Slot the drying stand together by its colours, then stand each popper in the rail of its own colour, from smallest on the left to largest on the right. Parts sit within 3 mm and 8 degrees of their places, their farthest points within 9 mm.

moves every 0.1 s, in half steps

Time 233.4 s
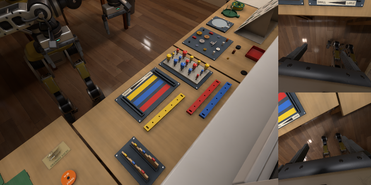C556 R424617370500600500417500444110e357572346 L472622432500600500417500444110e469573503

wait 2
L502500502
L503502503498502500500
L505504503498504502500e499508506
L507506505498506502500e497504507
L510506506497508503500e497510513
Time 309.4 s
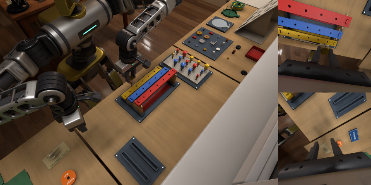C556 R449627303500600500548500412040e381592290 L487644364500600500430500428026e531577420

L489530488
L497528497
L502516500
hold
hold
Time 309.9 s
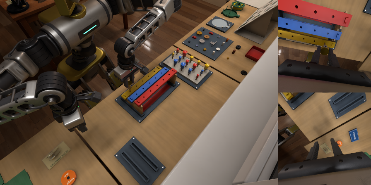C556 R449627303500600500548500412040e381592290 L486649363500600500430500428026e531580418

hold
L500502500
L500504500
L500506500502500500500
L500508500
L500510500
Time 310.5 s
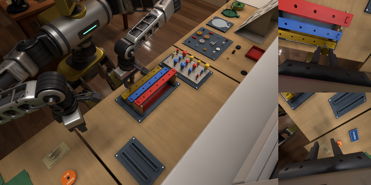C556 R449627303500600500548500412040e381592290 L486651363500600501430501428026e531581417

L500512500
L500512500
L500510500
L500508500
hold
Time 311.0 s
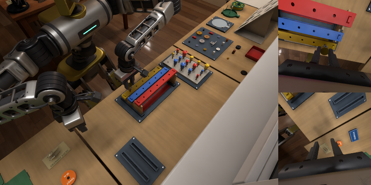C556 R449627303500600500548500412040e381592290 L486653363500600501430501428026e531582417

hold
L500502500500500500510
L500502500500500500504
hold
hold
hold
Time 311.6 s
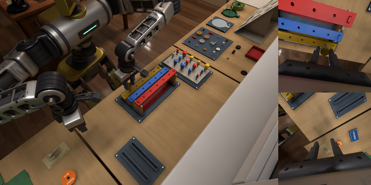C556 R449627303500600500548500412040e381592290 L486653363500600501430501428030e531582417

hold
hold
hold
L500480500500500500506
L502462502
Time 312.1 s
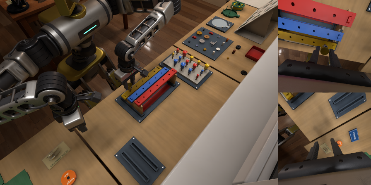C556 R449627303500600500548500412040e381592290 L486652363500600501430501428036e531582417

L516460507
L536466515
L565478525
L587490534500500500496e528498574
L596498538
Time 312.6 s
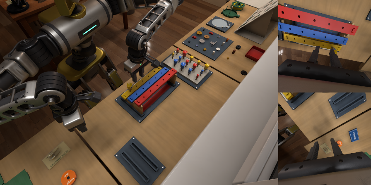C556 R449627303500600500548500412040e381592290 L499644368500600500430500429032e536579430

L596500536
L598504536
L598506538
L598506538
L596506538e504508554
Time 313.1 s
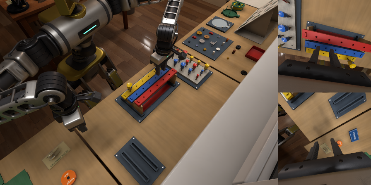C556 R449627303500600500548500412040e381592290 L526645379500600500430500429032e540583449

L596506536e500504549
L596506536
L596508536
L596510536
L594510537
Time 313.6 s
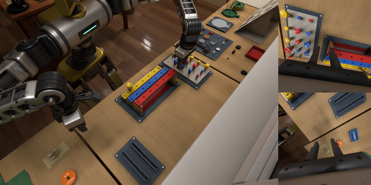C556 R449627303500600500548500412040e381592290 L553647389500600500430500429032e540586460

L594508535
L592510535e501508504
L589512534e501502496
L587512532
L586514530
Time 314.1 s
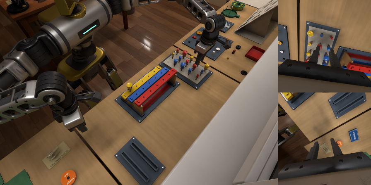C556 R449627303500600500548500412040e381592290 L576650398500600500430500428032e540589460

L580522530
L567528524
L538532514
L513534503
L502522500
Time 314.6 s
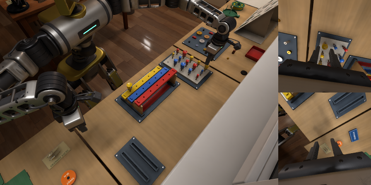C556 R449627303500600500548500412040e381592290 L592658405500600501430500429032e541594455

hold
hold
L500500500498498500500
hold
L500500500500500500500
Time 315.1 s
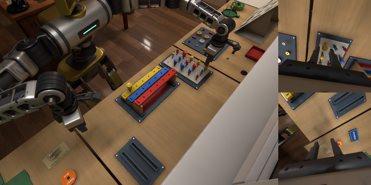C556 R449627303500600500548500412040e381592290 L592659404500600500431500428032e541595455

hold
L502510500
L503522497
L502528498
L500526498
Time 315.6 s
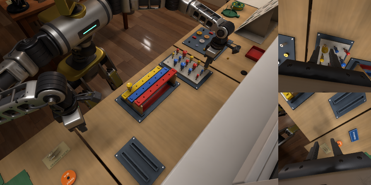C556 R449627303500600500548500412040e381592290 L593663404500600500430500428032e541597454

L500516500
hold
hold
L500500500500500500485
hold
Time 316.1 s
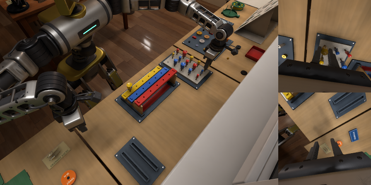C556 R449627303500600500548500412040e381592290 L593665404500600500430500428022e541598453

hold
L500500500500500500492
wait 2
L500480500
L500454498
L491426496e498460509
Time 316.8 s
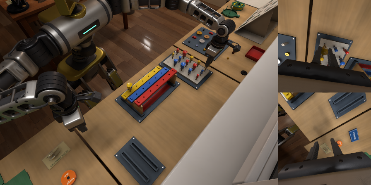C556 R449627303500600500548500412040e381592290 L593658404500600500430500428021e541596454

L478410493
L454414485
L432428480
L414446474
L405460469e493474522
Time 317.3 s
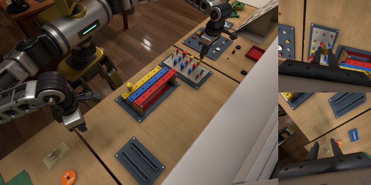C556 R449627303500600500548500412040e381592290 L576638398501600500430500428021e540586461

L401472466e494478511
L399480467e495482505
L396486465
L396490465
L396496465
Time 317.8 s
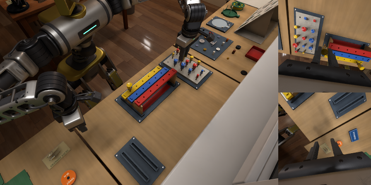C556 R449627303500600500548500412040e381592290 L548633389501600500430500428021e539581461

L399498467
L399500467e499482466
L399502467e497480458
L401506466e496484452
L403508468e494486446
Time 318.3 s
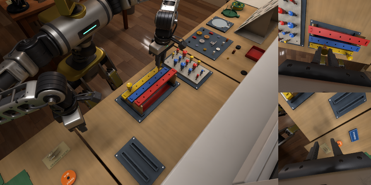C556 R449627303500600500548500412040e381592290 L522634380500600500430500428021e538576451

L405510469
L407516469
L412528470
L423538474
L447546483
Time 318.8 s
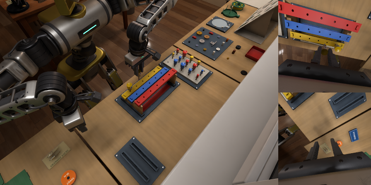C556 R449627303500600500548500412040e381592290 L498640372500600500430500428021e535575433

L472548492
L489542496e499514484
L498532498
L500518500
hold
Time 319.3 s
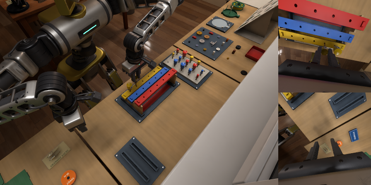C556 R449627303500600500548500412040e381592290 L494650371500600500430500428021e535579428

hold
hold
L502500500502500498500
L503502497
L503504497502500498500
L502508500
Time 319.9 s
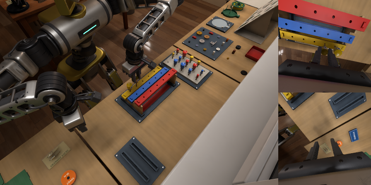C556 R449627303500600500548500412040e381592290 L494651371502600501430502428021e535579427

L502510500
L500512500
L500512500
L500510500
L500508500
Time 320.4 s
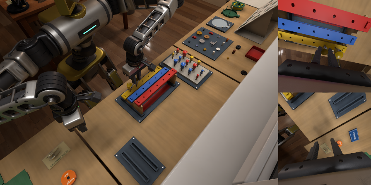C556 R449627303500600500548500412040e381592290 L494654371502600501430502428021e535581427

hold
hold
L500500500500500500510
L500500500500500500504
hold
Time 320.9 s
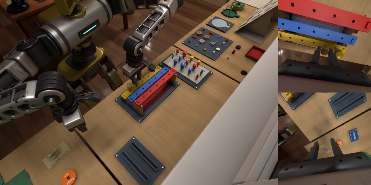C556 R449627303500600500548500412040e381592290 L494654371502600501430502428026e535581426

hold
hold
hold
hold
L500480500500500500506
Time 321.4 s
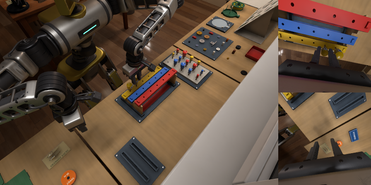C556 R449627303500600500548500412040e381592290 L494654371502600501430502428025e535581426

L502460502
L514456509
L533462519500500500496
L559478538
L580492550e519502588
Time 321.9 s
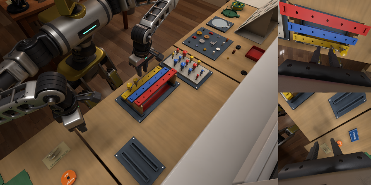C556 R449627303500600500548500412040e381592290 L504644377502600501430502428027e537578436

L590504558e515508595
L592506558
L592508558500500500500
L590510558
L590512558
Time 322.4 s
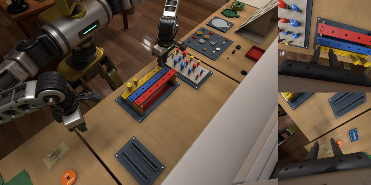C556 R449627303500600500548500412040e381592290 L529646393501600500430501428027e539582462

L590514556500500500500e490514568
L590514556
L590512556
L588514557
L588514555500500500500
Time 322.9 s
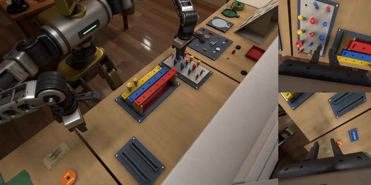C556 R449627303500600500548500412040e381592290 L554650409500600500430500428027e536587478

L585514553
L581516552
L573518545e497502507
L563524537
L538528523
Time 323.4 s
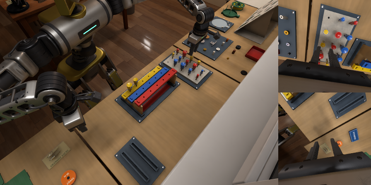C556 R449627303500600500548500412040e381592290 L574656421500600500430500428027e535590481

L512532510
L502520502
L500508498500500500500
hold
hold
hold
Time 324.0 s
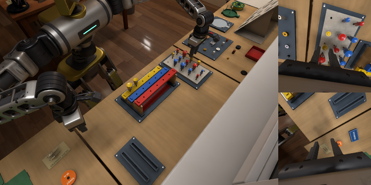C556 R449627303500600500548500412040e381592290 L575659422500600500430500428027e535592481

L500510498
L500522498
L500528498
L498526500
L500516500
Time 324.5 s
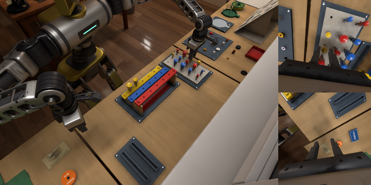C556 R449627303500600500548500412040e381592290 L574664421500600500430500428027e535594480

hold
L500500500
L500500500500500500485
hold
hold
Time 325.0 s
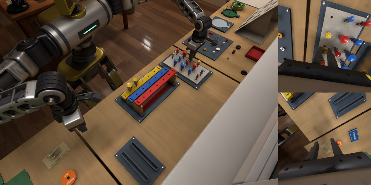C556 R449627303500600500548500412040e381592290 L574665422500600500430500428018e535594480

hold
hold
L500500500500500500492
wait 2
L500480500
L498456498
L491428496
L481412490
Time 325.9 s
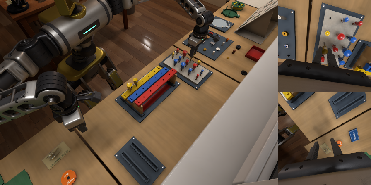C556 R449627303500600500548500412040e381592290 L574656421500600500430500428017e535591481

L458416476e496470501
L437432463e497470497
L420454452e501476487
L413472449e504484483
L409484448e507486476
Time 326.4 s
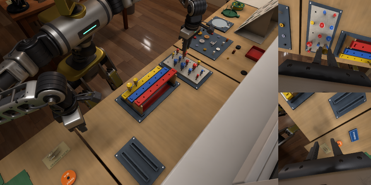C556 R449627303500600500548500412040e381592290 L556640411501600500430501428017e534585480

L408492446e509484467
L408498444e511484457
L408504446e512486450
L411506448e510484445
L411508448e509482437
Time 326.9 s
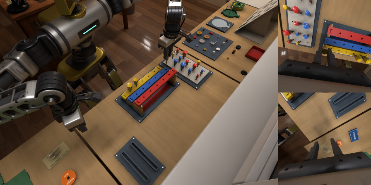C556 R449627303500600500548500412040e381592290 L533639397501600500430501428017e537580467

L411508448
L413510449
L416514451
L422518453
L441526466e495498438
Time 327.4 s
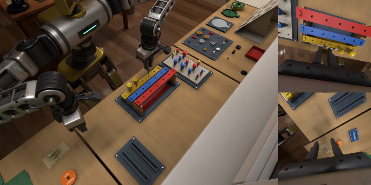C556 R449627303500600500548500412040e381592290 L507643382501600500430501428017e538577446

L463534479e495502456
L484534491e499510478
L495528497
L500516500
hold
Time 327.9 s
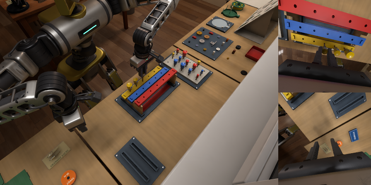C556 R449627303500600500548500412040e381592290 L502651379500600500430500428017e538579439

hold
hold
L500502500
L500504500498500502500
L500506500
L500508502
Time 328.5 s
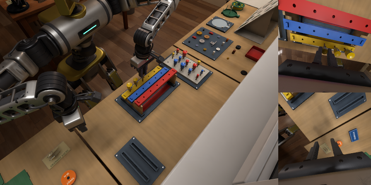C556 R449627303500600500548500412040e381592290 L502651379499600499430499428017e538580440

L500510500
L500512500
L500512500
L500512500
L500508500
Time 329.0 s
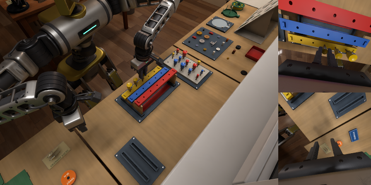C556 R449627303500600500548500412040e381592290 L502655379499600499430499428017e539582440

hold
hold
L500502500500500500510
L500502500500500500504
hold
hold
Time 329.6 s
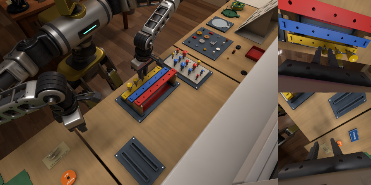C556 R449627303500600500548500412040e381592290 L502655379499600499430499428021e539582439

hold
hold
L500480500500500500506
L502462502
L511456506
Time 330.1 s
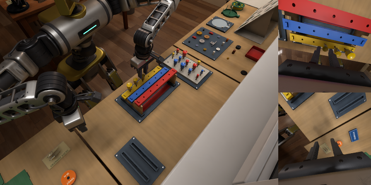C556 R449627303500600500548500412040e381592290 L502651379499600499430499428027e538580441

L527460511500500500497
L556474521
L581490534
L592500539e504512573
L594504539e500512566
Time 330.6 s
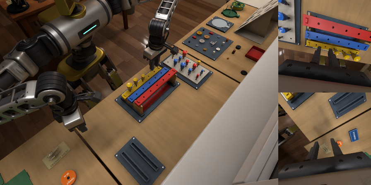C556 R449627303500600500548500412040e381592290 L519645386499600499430498428024e539580456

L594506539e498516556
L594508539e496514548
L594510539
L594510539502500498500
L594512539
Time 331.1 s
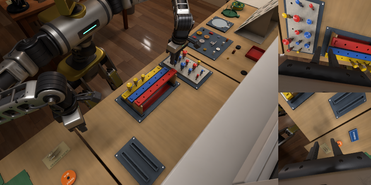C556 R449627303500600500548500412040e381592290 L545647397499600500430499428024e538585469

L592510537
L590512538
L590514536
L587516534e502508498
L583518535e503506493
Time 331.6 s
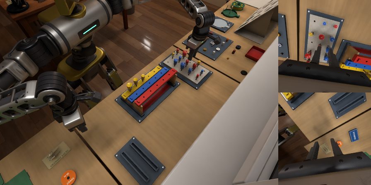C556 R449627303500600500548500412040e381592290 L570651408499600500430499428024e538588472

L576524531e504508489
L563530525
L536536515
L511534504
L500520498
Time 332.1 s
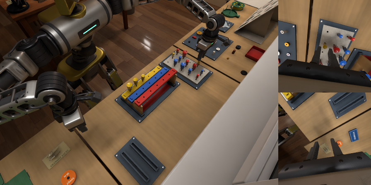C556 R449627303500600500548500412040e381592290 L584658413499600500430499428024e539592469

L500506498
hold
L500500500
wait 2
L500512500
L500524498
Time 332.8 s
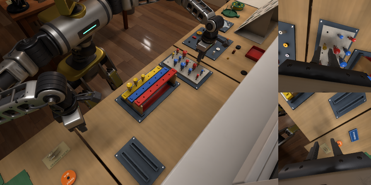C556 R449627303500600500548500412040e381592290 L583661413500600500430500428024e539593469

L500528498
L500524500
L500514500
L500506500
hold
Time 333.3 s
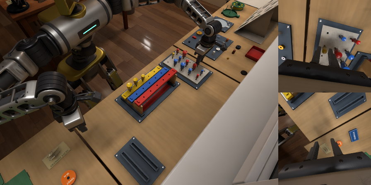C556 R449627303500600500548500412040e381592290 L583666413500600500430500428024e540595468

hold
L500500500500500498485
hold
L500500500500500500500
hold
hold
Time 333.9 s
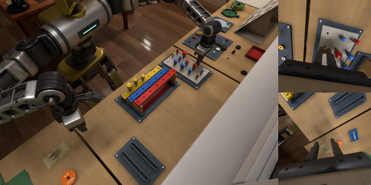C556 R449627303500600500548500412040e381592290 L583666413500600500430500428014e539595468

L500500500500500500494
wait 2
L500478500
L498452500
L489424496
L476408491e494460510
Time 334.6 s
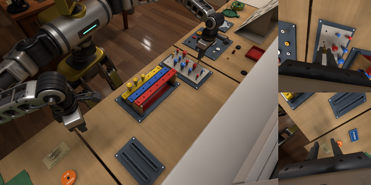C556 R449627303500600500548500412040e381592290 L582654412501600499430500428014e539591470

L449414482e491458514
L423432474
L407456469
L401474466
L396490463
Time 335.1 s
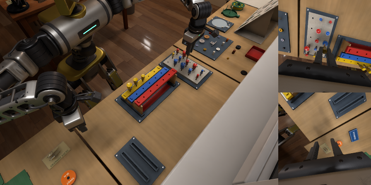C556 R449627303500600500548500412040e381592290 L559640404501600500430501428014e537584473

L393498462e501486485
L393504462e502484481
L394506464e504488472
L398508465e506490462
L400510464e506488454
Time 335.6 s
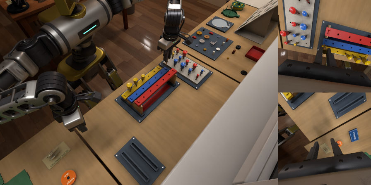C556 R449627303500600500548500412040e381592290 L533641395501600500430501428014e538580467

L403516466e505486446
L407520469e504490442
L427526475
L451534484
L478536493
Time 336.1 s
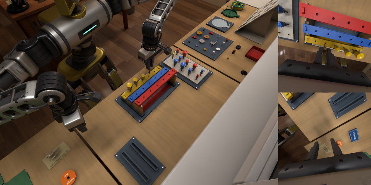C556 R449627303500600500548500412040e381592290 L510648387500600500430500428014e539579453

L495530497
L502518500
L500506500
hold
hold
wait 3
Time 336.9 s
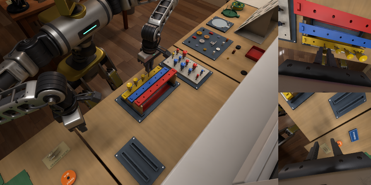C556 R449627303500600500548500412040e381592290 L510651387500600500430500428014e539581451

L500504500
L500508500498500502500
L500510500
L500510502500500500500
L500510500
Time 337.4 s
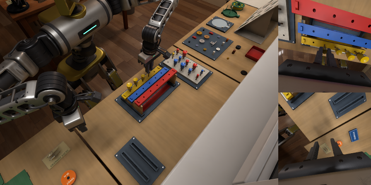C556 R449627303500600500548500412040e381592290 L510654387500600499430499428014e540582452

L500510500
L500510500
L500508500
L500504500
hold
hold
